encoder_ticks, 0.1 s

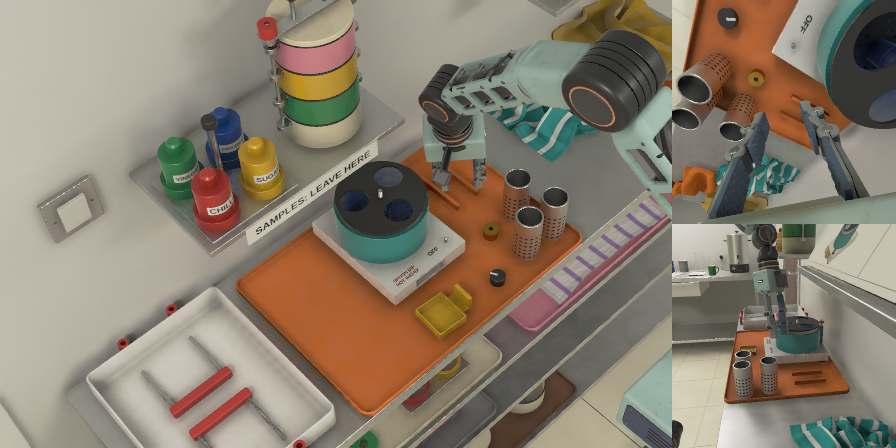R joints -20 37 -18 99 -6 41 55, 568 -6 154, 11 -24 -96, 70 71 -10, 43. Torso joints 421. Base. Camera -203 831 1474, 50 -37 -78, -66 -75 -7
1819,2470,1847,3174,1977,2510,2672,43,421,0,0,2048

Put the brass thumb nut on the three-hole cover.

1705,2515,1753,3233,1978,2448,2904,43,420,0,0,2048
